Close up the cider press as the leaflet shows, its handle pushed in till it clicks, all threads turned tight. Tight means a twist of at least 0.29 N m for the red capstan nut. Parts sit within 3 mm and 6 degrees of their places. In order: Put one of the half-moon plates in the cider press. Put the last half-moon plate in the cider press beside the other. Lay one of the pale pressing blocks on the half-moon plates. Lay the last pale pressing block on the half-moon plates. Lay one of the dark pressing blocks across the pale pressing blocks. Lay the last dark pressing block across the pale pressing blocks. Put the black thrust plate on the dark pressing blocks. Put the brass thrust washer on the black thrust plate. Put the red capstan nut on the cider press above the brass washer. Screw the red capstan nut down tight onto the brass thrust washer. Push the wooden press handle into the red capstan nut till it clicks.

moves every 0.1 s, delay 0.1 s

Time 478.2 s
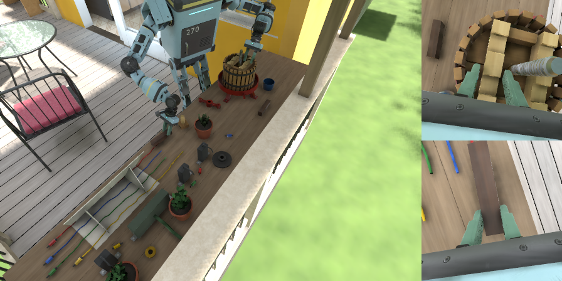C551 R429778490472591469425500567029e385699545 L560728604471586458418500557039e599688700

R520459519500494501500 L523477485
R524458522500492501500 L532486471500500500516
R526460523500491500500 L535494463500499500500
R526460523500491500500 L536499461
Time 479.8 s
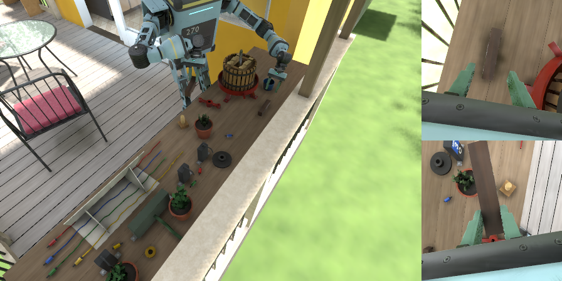C551 R475713533490590458403500524029e409670529 L599764565474587459415499553055e589703660

R506501506e509493498 L500537501
L500523500500499499500
R500500500 L499512500
L500503500
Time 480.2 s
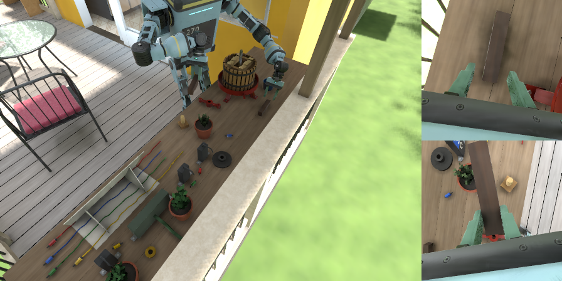C551 R476714535490591459403500524029e411668528 L599775565475587459415500552055e586707658

hold
hold
L498508499
L497515498
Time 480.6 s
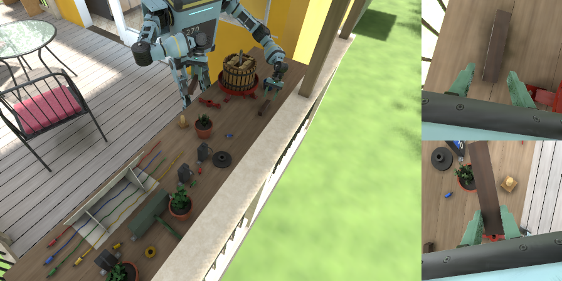C551 R477714535490591459403500524029e411668528 L599777565475587458415500552055e585708657

L495518497500501500500
L496515495
L496513495
L497509496
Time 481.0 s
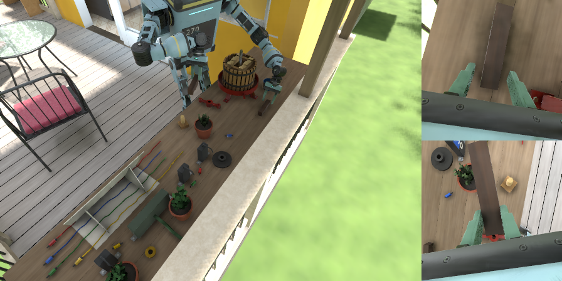C551 R476714535490591459403500524029e411668528 L597783564475587459415500553055e582710654

L498505498
hold
hold
L500500500500500500460
L500500500500500500460
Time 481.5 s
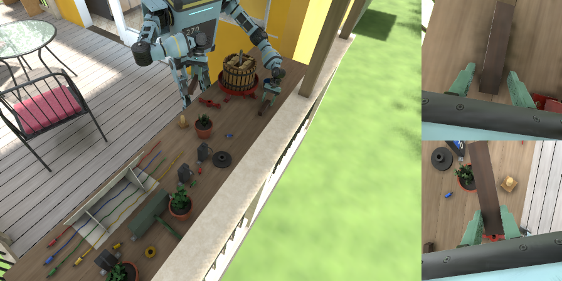C551 R477714535490591459403500524029e411668528 L596785563475587459415500553055e581711652

L500500500500500500460
L500500500500500500460
L500500500500500500470
hold
